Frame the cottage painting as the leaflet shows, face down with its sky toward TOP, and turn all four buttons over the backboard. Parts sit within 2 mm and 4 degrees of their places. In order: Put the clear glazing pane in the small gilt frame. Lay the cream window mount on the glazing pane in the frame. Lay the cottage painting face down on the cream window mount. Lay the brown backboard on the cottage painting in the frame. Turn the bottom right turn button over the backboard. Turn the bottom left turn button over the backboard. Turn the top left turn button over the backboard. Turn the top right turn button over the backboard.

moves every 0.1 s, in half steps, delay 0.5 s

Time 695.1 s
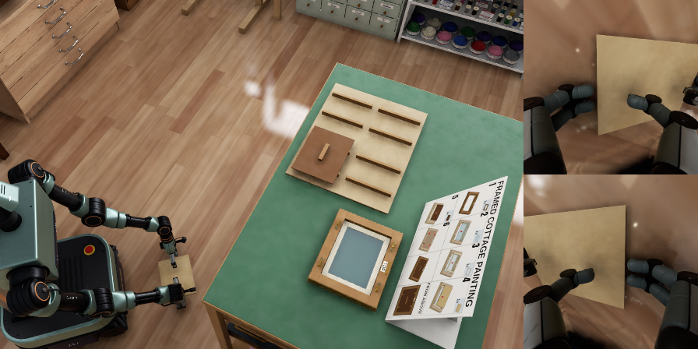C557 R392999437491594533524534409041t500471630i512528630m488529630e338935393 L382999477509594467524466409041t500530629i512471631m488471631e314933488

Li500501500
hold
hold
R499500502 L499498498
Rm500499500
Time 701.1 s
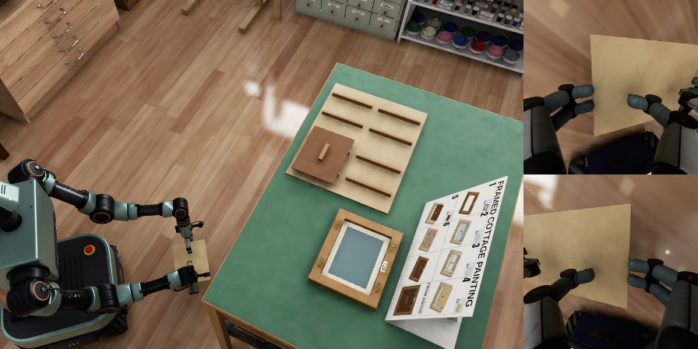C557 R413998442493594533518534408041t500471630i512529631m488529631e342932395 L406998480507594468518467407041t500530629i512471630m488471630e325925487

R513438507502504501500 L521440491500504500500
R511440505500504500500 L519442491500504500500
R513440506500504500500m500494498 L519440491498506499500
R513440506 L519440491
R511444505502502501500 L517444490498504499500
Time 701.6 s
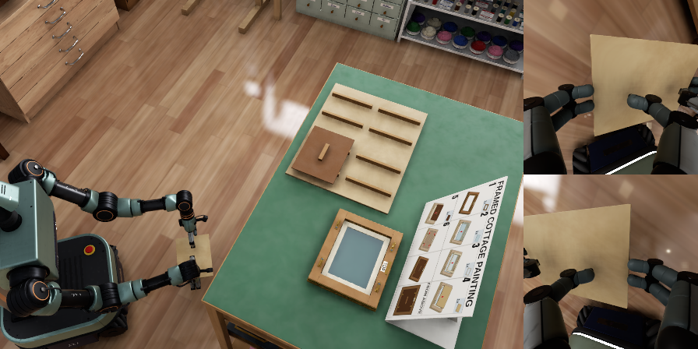C557 R417984442495594533515534407041t500471630i512529631m488529631e345930396 L412983480506594467515467407041t500530629i512471631m488471631e330921488

R509450506502504501500 L515450491498504499500
R509456506 L515456491498504499500
R509458506502502501500 L513460491i500505498
R507464506 L509466490498504499500
R505470505 L509470490
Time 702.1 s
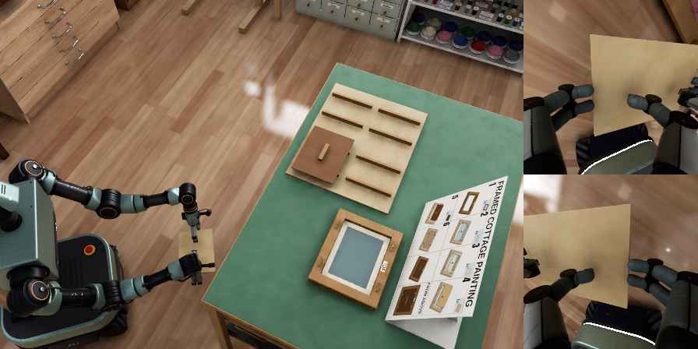C557 R421969441496594533512533406041t500471630i512529631m488529631e349928397 L417969479505594467512467406041t500530629i512471631m488471631e335915488

R503476505502502499500 L507476489
R502480507 L504480491
hold
hold
hold
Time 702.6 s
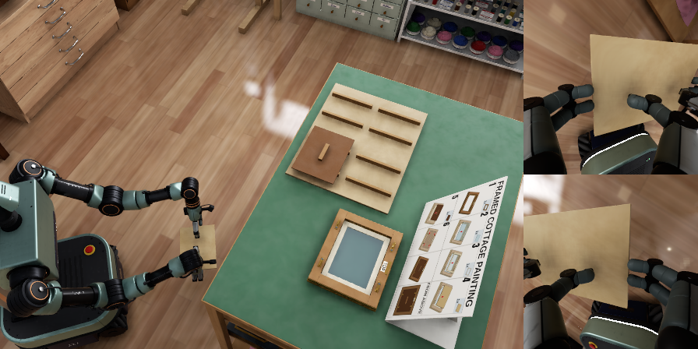C557 R424959441496594533509534406041t500471630i512529631m488529631e353925397 L421959479504594467509467406041t500530629i512471631m488471631e339910488

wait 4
R498494506m500494497 L500496492
R498490506i500496498e503490505 L500490492e504488499
R498482508e501482504 L500484492e503480497
R498476508e501476504 L498476491e503474497
R498470508e501472504 L498472491e503472497
R498464506m500494499e503466505 L500464492i500506499e503464497
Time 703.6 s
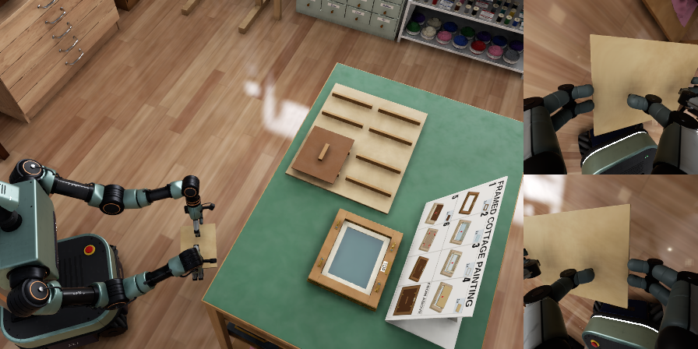C557 R424956441497594534508534406041t500471630i512529631m488529631e354924397 L421956479504594467509467406041t500530629i512471630m488471631e341908489

R498458506i500496499e501460504 L500458492m500506498e503458497
R498452506e503454505 L498452491e503454497
R496444507i500496500e503450505 L498446491e503450497
R496440507e505450505 L498442491e505448497
R498446506e503452505 L498446491e505450497
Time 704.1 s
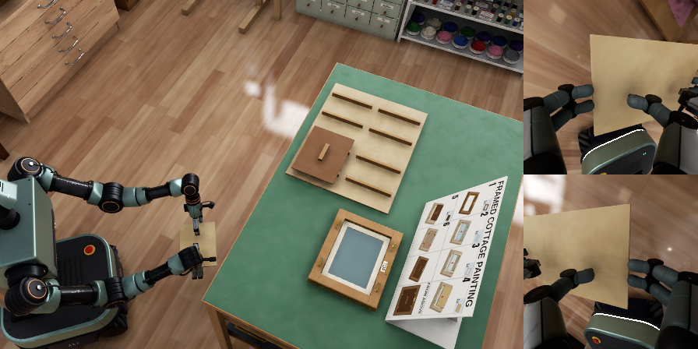C557 R424952441497594534508534406041t500471630i512529630m488529630e354920397 L421952479504594467509467406041t500530629i512471630m488471631e341904489

R498450506i500495499e503452503 L499450489e505452497
R498450506e503452505 L499450489i500505499e505450497
R498452508e503454505 L498452491e504452499
R498454508m500493499e503454505 L498454491m500505499e502454499
R498452508e503454505 L498454491e502452499
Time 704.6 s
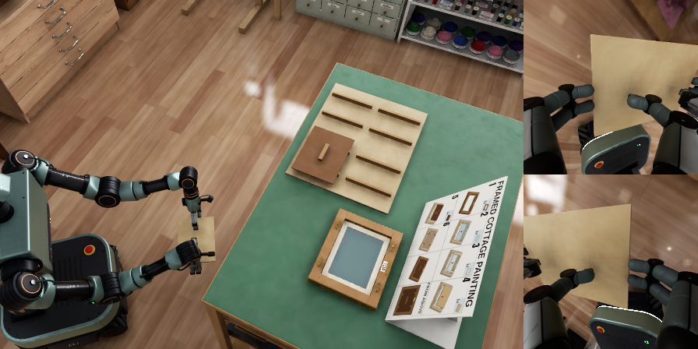C557 R424939441497594534508534406041t500471630i512529631m488529630e354908398 L422939479504594467509467406041t500530629i512471631m488471630e341892489

R497450505e503452505 L498454491e502450499
R497450505e501452504 L498452491e504450499
R498452508e503452505 L498452491e504450499
R498454508e503454505 L498454491e502452499
R498452508m500493498e503454505 L498454491e502452499
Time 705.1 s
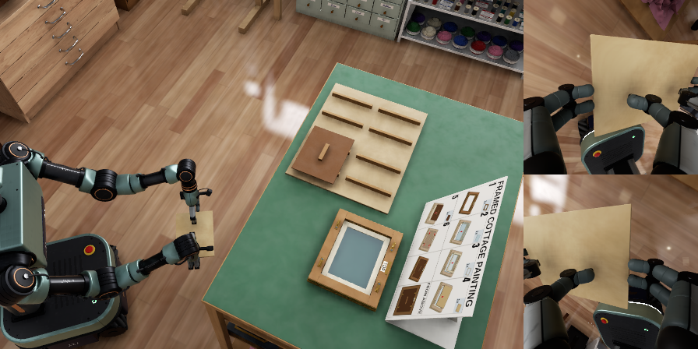C557 R424927441497594534508534406042t500471630i512529631m488529631e354896398 L422926479504594467509467406041t500530629i512471631m488471630e341880489

R497454505e501454504 L498454491i500505498e502452499
R497454505i500495498e501454504 L498454491e504452499
R498450508e503452505 L498452491e504450499
R498454508e503454505 L498454491e502452499
R498452508i500495499m500493498e503452505 L498452491e502450499
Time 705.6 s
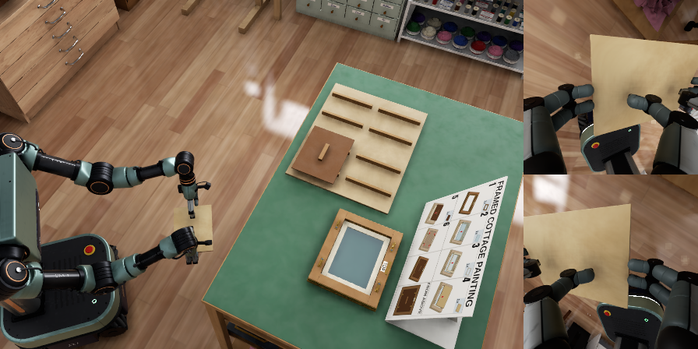C557 R424914441497594534508534406041t500471630i512529631m488529631e354883398 L422914479504594467509467406041t500530629i512471631m488471631e341868489

R497452505e503452505 L498452491e502450499
R497450505e503452505 L498452491e503450497
R496452507e503454505 L498452491m500506498e505452497
R498452508m500493498e503454505 L498452491e505452497
R498454508e503454505 L498454491e503454497
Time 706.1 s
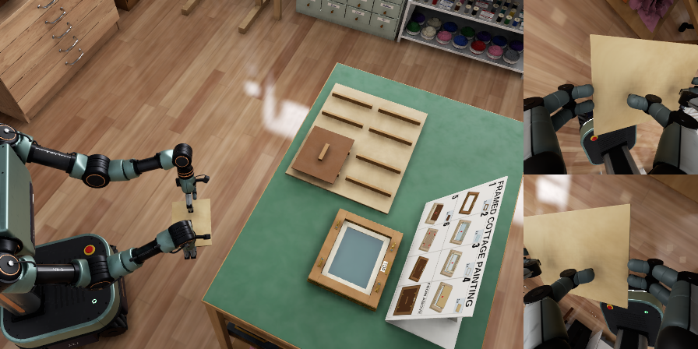C557 R424902441497594534508534406041t500471630i512529631m488529631e354871398 L422902479504594467509467406041t500530629i512471630m488471631e341856489

R497454505e503454503 L498454491e502452499
R497452505e503454503 L496454491e503452497
R496450507e503452505 L496452491e503450497
R498452508e503450505 L498452491i500505499e504450499
R498454508e503454505 L498454491e504450499
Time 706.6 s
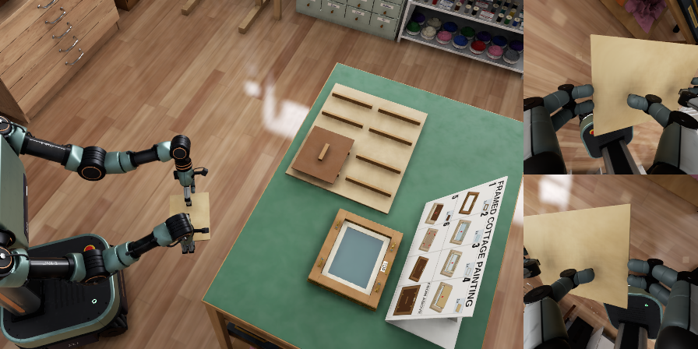C557 R424890441497594534508534406041t500471630i512529631m488529631e354859398 L422890479504594467509467406041t500530629i512471630m488471631e341843489

R498452506e503452503 L499454489e505450497
R497452505e503452505 L499454489e505450497
R496454507e503454505 L496454491e504452499
R496456507e501454504 L498456491e502452499
R496462507e501454504 L498462491e502452499
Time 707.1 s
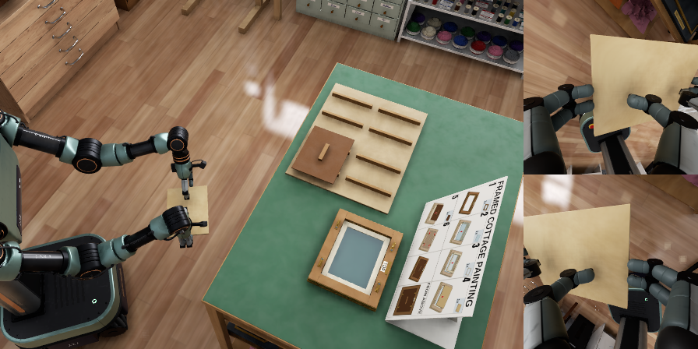C557 R424878441497594534508534406041t500471630i512529631m488529631e354847398 L422878479504594467509467406041t500530629i512471630m488471630e341831489

R496470507e501462502 L498470491e502458499
R496476507e503472505 L496478491m500506499e502474499
R498482506e503482505 L498484491e504482499
R498488506i500495498 L498490491
hold
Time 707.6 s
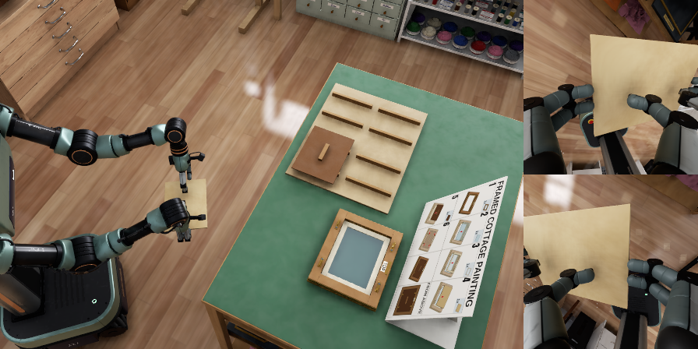C557 R424866441497594534508534406041t500471630i512529631m488529631e354835398 L422866479504594467509467406041t500530629i512471630m488471630e341819489

hold
Ri500496499
hold
Rm500494498
R496492507 L499492489
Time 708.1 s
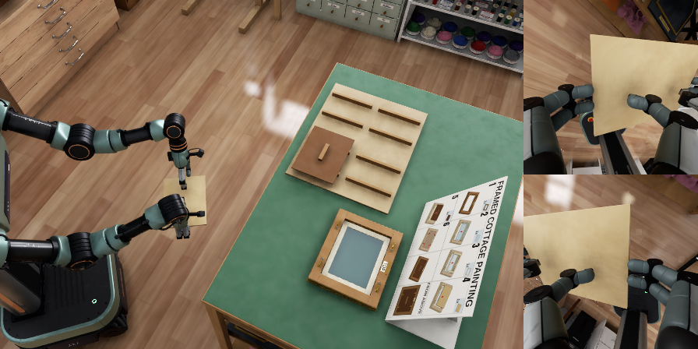C557 R424862441497594534508534406041t500471630i512529631m488529631e353829397 L422861479504594467509467406041t500530629i512471630m488471631e341813489

R496484507e503484505 L498484491e504482499
R498472508e503470505 L498472491e504468499
R496462507e503460505 L498462491e504458499
R496452507i500496499e503454505 L496454491i500506499e505452497
R496444507e505450505 L498444491e505448497
R498440506e507450506 L499442489m500506498e505448497
R498446506e507450506 L499446489e505450497
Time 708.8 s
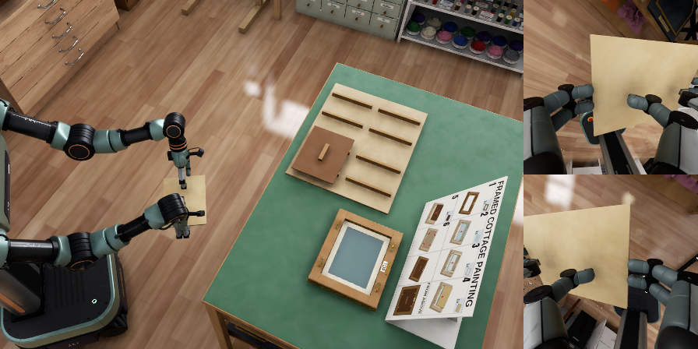C557 R424860441497594534508534406041t500471630i512528630m488529630e353828397 L422860479504594467509467406041t500530629i512471631m488471631e341812489

R496452507e503452505 L496454491e504452499
R496452507e503452505 L496452491e504450499
R496452507e503452505 L496452491e504450499
R496452507i500497500m500494499e503450503 L498452491e504448499
R496452507e505452505 L498452491e504450499
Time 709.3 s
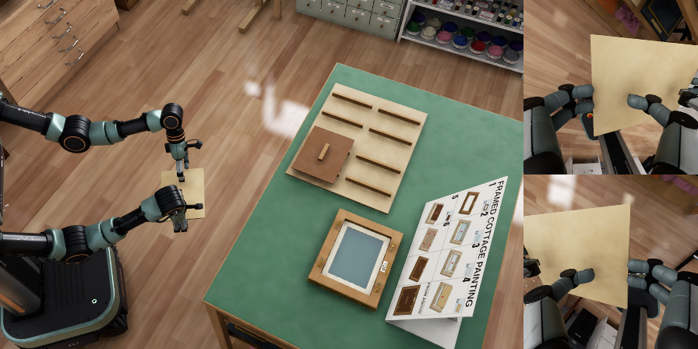C557 R424848441497594534508534406041t500471630i512529630m488529630e354817398 L422848479504594467509467406041t500530629i512471631m488471631e341801489

R496450507e505452505 L498450491e504450499
R498452506i500496499e505452503 L496454491m500506498e504450499
R497452505e505452503 L496452491e504450499
R497452505e503452503 L496454491e504450499
R496452507e503452505 L498452491e504450499
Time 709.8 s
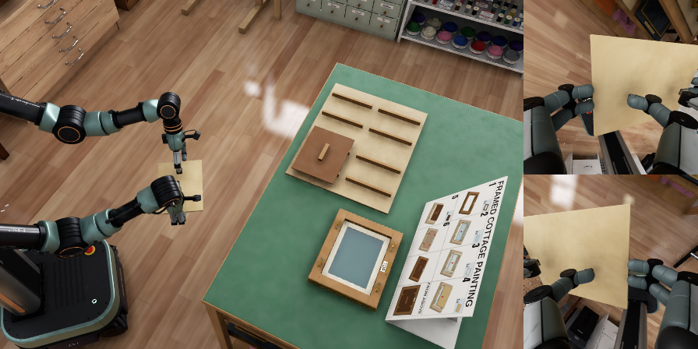C557 R424836441497594534508534406041t500471630i512529631m488529630e354805398 L422836479504594467509467406041t500530629i512471631m488471631e341789488

R496454507i500496498m500493498e503452505 L498454491e504450499
R496458507e503454503 L496458491e504450499
R497466505e501454502 L496466491i500505498e504452499
R497476505i500495498e503468503 L496478491e504466499
hold
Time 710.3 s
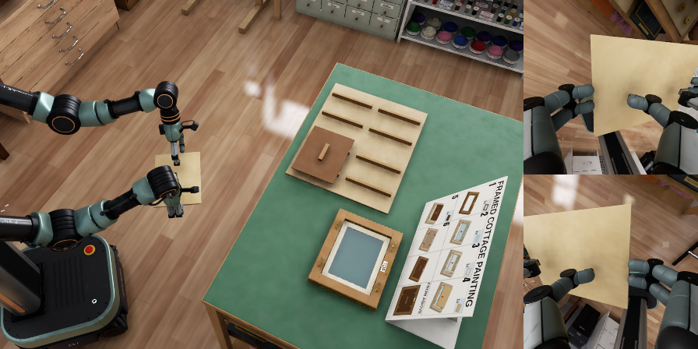C557 R424823441497594534508534406041t500471630i512529631m488529631e354793398 L422823479504594467509467406041t500530629i512471631m488471630e341777488

hold
R498496508m500493497
hold
Li500504499m500505499
Ri500496499
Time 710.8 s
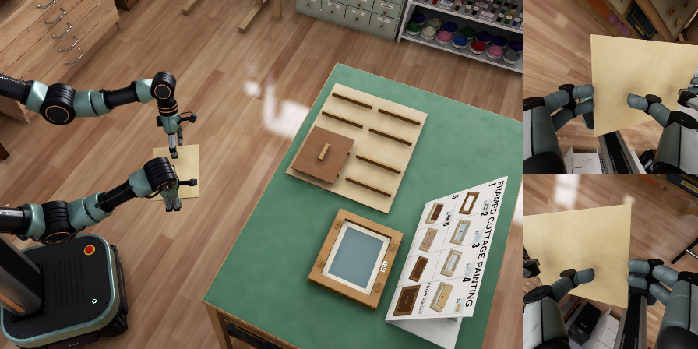C557 R424814441497594534508534406041t500471630i512529630m488529631e353782397 L422814479504594467509467406041t500530629i512472630m488471630e341766488

B503501499
Ri500496500 B507504497
Rm500493498 B513507494
B518510491
B523512489
B528514487
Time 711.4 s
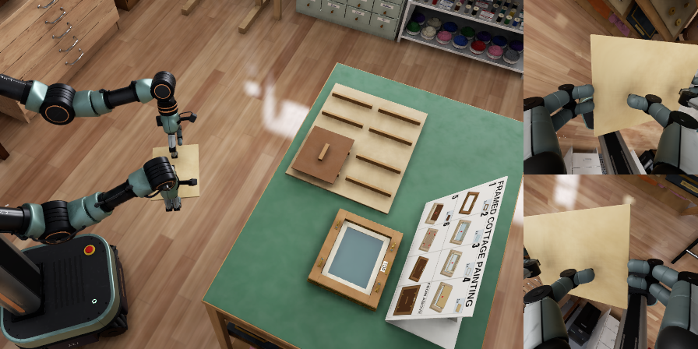C557 R424814441497594534508534406041t500471630i512529630m488529630e353782397 L422814479504594467509467406041t500530629i512471630m488471630e340766488

B533516485
Rm500493499 B538519482
B542521481
B545523479
B550525477
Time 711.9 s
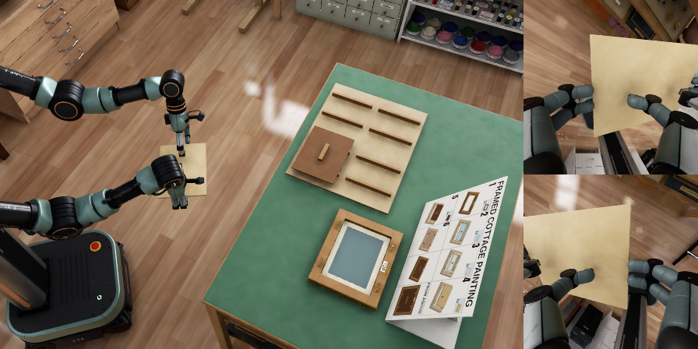C557 R431814443498594534506534406041t500471630i512529630m488529630e359782401 L429814481503594467507467406041t500530629i512471631m488471630e348766493

Rm500493498 Li500505499 B553527475
B556528474
B559529473
Lm500506499 B561529472
B563531470
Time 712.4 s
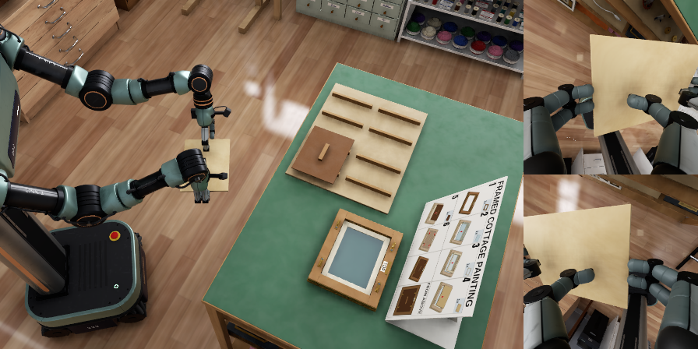C557 R449814448500594534500534406041t500471630i512529631m488529631e374782411 L450814486501594467500467406041t500530629i512471631m488471630e370766503

B563531471
L494494490500502500500 B566533469
B567533469
B566532470
L494496490498500500500 B567533469
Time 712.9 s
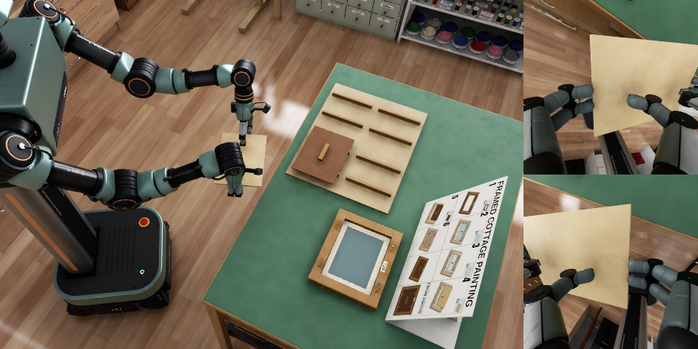C557 R476814453504594534490534406041t500471630i512529631m488529631e398782424 L481814491497594467491467406041t500530629i512471631m488471631e403766516

Rm500493497 Li500505498 B566532469
B562531471
B562530472
B560529472
B558529473
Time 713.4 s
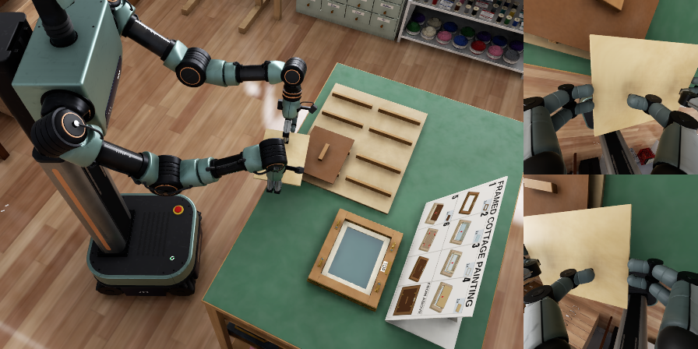C557 R508814456507594533480534408041t500471630i512529631m488529631e427782435 L517814493493594468480467408041t500530629i512471631m488471631e442765526

Li500506498 B554528474
L495498493 B551526476
B548523478
B543521480
B540520481
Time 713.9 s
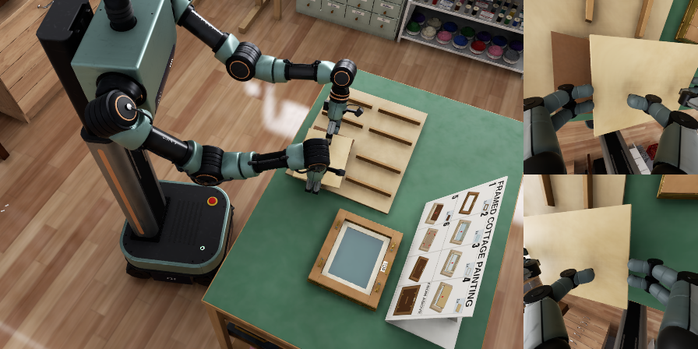C557 R538814454511594532470534411041t500471630i512529631m488529630e456782443 L551814490490594469470467411042t500530629i512471631m488471631e481766531

Rm500493498 Lm500507498 B536518483
B531516486
Ri500496499 B525513489
B521511490
B515508493
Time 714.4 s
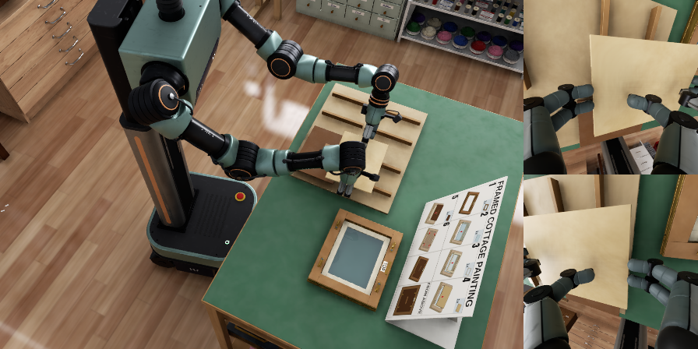C557 R563814451514594531462534414041t500471630i512529631m488529630e479782447 L579814486487594470462467413041t500530629i512471631m488471631e512766533

B510505495
hold
hold
hold
hold
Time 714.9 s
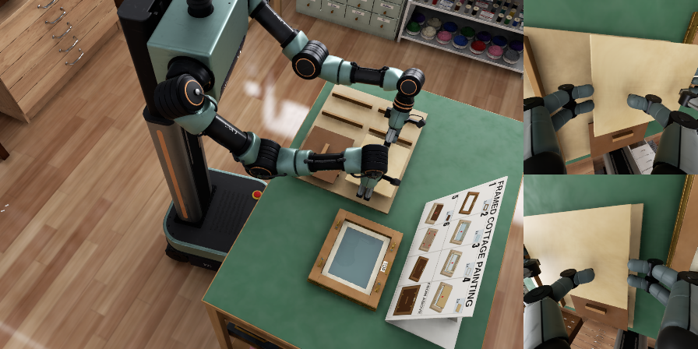C557 R577814448515594530458534416041t500471630i512529631m488529630e493782448 L595814482485594470458467416041t500530629i512471630m488471631e530766532

hold
hold
hold
hold
Ri500496498
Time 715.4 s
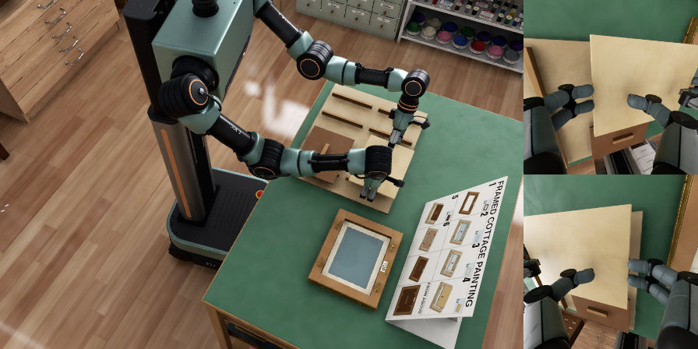C557 R579814447516594530457534416041t500471630i512529631m488529630e495782449 L597814481485594471457467416041t500530629i512471630m488471631e533766532

hold
hold
R499502511 L491502497m500506498
R498508513500498500500 L489508499
R497514518i500496499 L487514504498498501500
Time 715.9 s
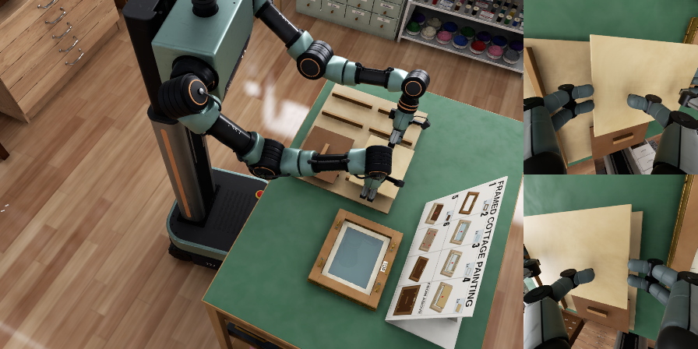C557 R579814447516594530457534416041t500471630i512529631m488529630e495782448 L597814481485594471457467416041t500530629i512471630m488471631e533765532

R496518520502498499500 L485520507i500505499
R496524520 L485526507
R496528520502498499500 L485530507
R497530518 L487530504500498500500
R498530513 L489532499
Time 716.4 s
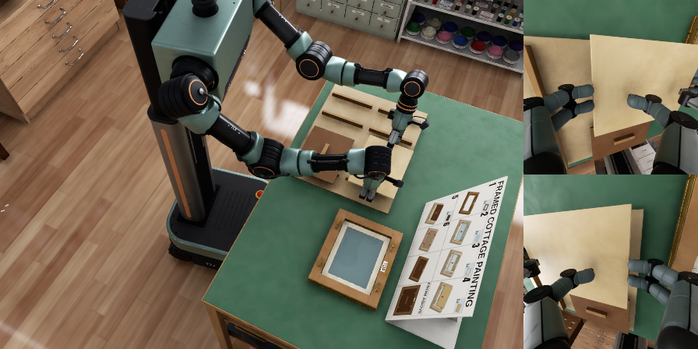C557 R578816448515594530457533416041t500471630i512529630m488529630e495782449 L596815482485594471457467416041t500530629i512471630m488471630e533767532

R499528511 L492528494498500501500
R500522508i500495500 L492522494
R500516508 L494516494
R500510508 L492512494
hold
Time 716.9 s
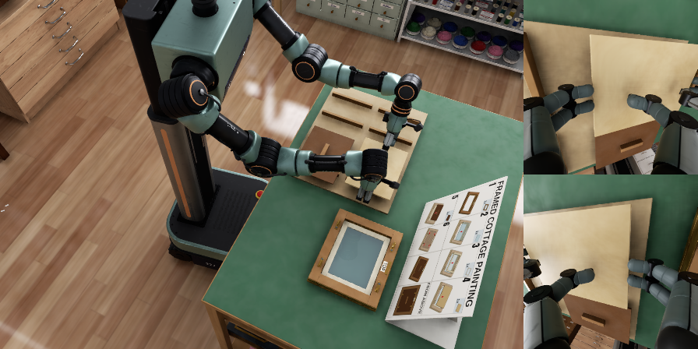C557 R577824451514594530458534416041t500471630i512529630m488529630e493784451 L595823485486595471459467415041t500530629i512471630m488471630e530771535

R500498506
R497498499m500493499 L498498501
R496492493 L500492508
R494472489i500497499 L502472512i500505500
R492452488i500501500 L502454512i500502500
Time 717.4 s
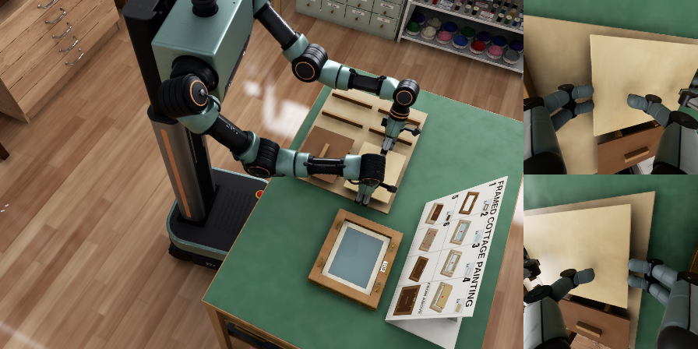C557 R577829451514594530458534416041t500471630i512529631m488529630e491785452 L595829485486594470459467415041t500530629i512471630m488471630e530772535

R488438481i500503500m500503500 L507440521i500497501m500497501
R485434471i500504501m500506501 L512434530i500495501m500495502
R482438464 L516436537
R479446460500498500500 L517444541m500497501
R483456466 L513454536
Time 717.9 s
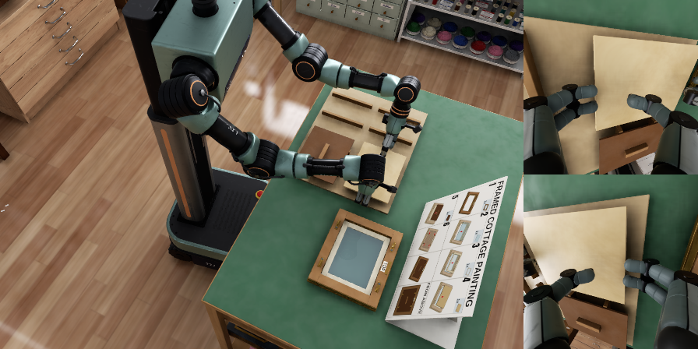C557 R576825450515594531458534416036t500471630i512525630m488523630e491785450 L595825487485594470459466415036t500530629i512476630m488476629e530772536

R486466475 L508466527
R491480486 L505480515
hold
hold
hold
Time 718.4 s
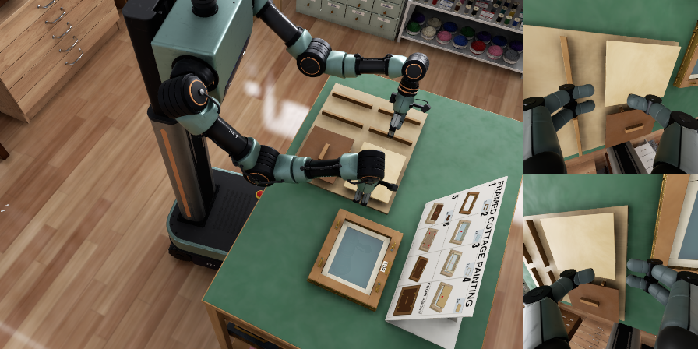C557 R572810441515594531459534415040t500471630i512529631m488528630e492784444 L599810495486594470459467415041t500530629i512472631m488472631e534770540

hold
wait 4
R496498501 L496498501
hold
hold
hold
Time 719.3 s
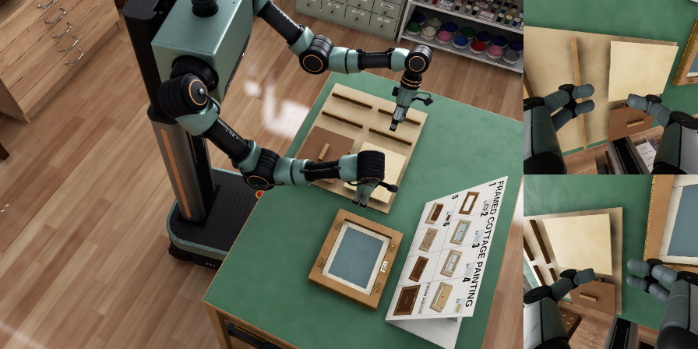C557 R571807439515594531459534415040t500471630i512529631m488528630e492783441 L601806498485594470459466415041t500530629i512472631m488471631e536769542

Rt500496502i500503502m500504503
Rt500481508i500520509m500521510
Rt500455508i500547509m500548509
Rt500441498i500562498m500562498
Rt500451489i500552488m500552488
Rt500472488i500529487m500528487
hold
Rt500494496m500503497
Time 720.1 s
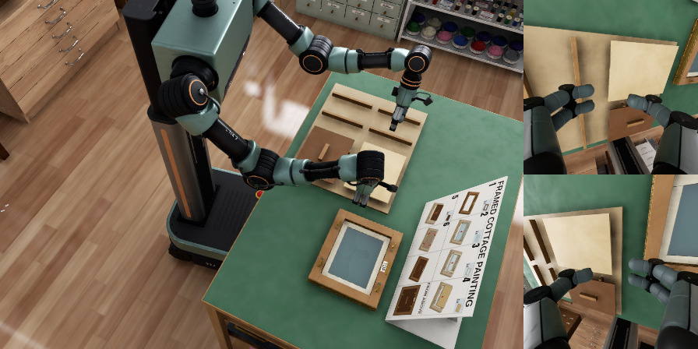C557 R571807439515594531459534415053t500465633i512534635m488535635e492784441 L600806498485594470459466415041t500530629i512472631m488471631e536769542

hold
B499498503
B494494512
R496498501 B488487525
B482480537
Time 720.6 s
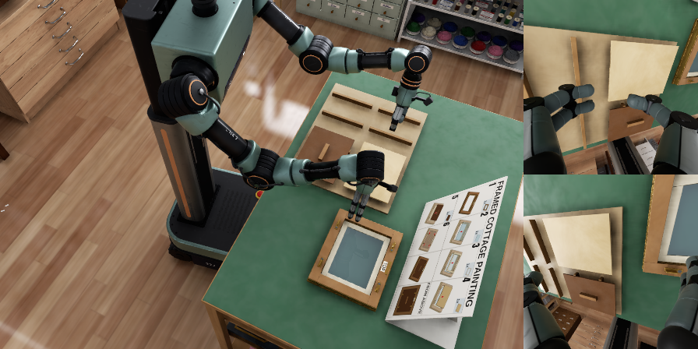C557 R571807439515594531459534415126t500401628i512601630m488601630e492784441 L600806498485594470459466415041t500530629i512472631m488471631e536769542

B477474549
B473469559
B470464567
B467460573
B466459575
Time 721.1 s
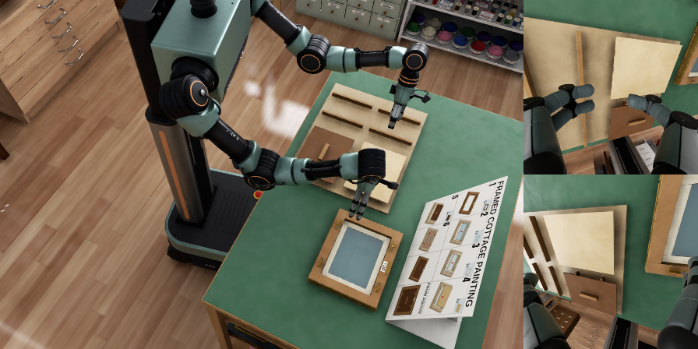C557 R571807442513594532462534414126t500398626i512602629m488602629e491784441 L599807502486594469462466414041t500530629i512472631m488471631e531769543

B466458577
B467459576
B468462571
L500500500 B470465566
B474469557
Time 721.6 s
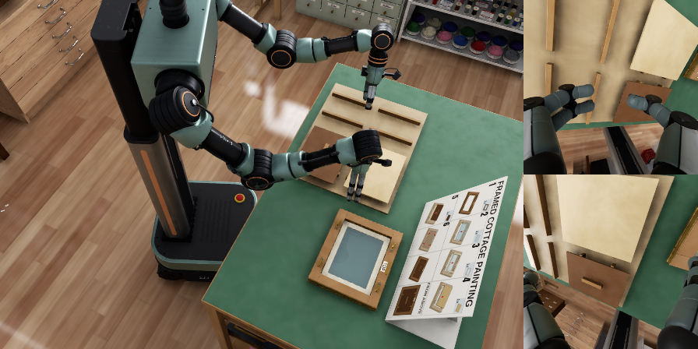C557 R565807458506594534482534408126t500398626i512602629m488602629e488784440 L579806523494594467482466408041t500530629i512471631m488471631e505769549

B479475547
B484482536
B490489523
B496496509
hold
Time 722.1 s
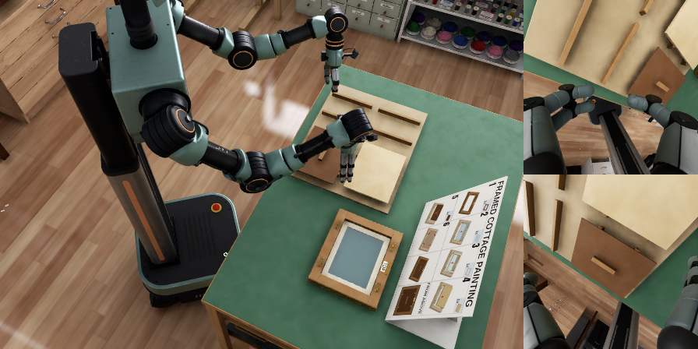C557 R554807476497594534508534406126t500398626i512602629m488602629e485784438 L550806542503594466508466406041t500530629i512471631m488471631e472769547

hold
hold
hold
hold
hold
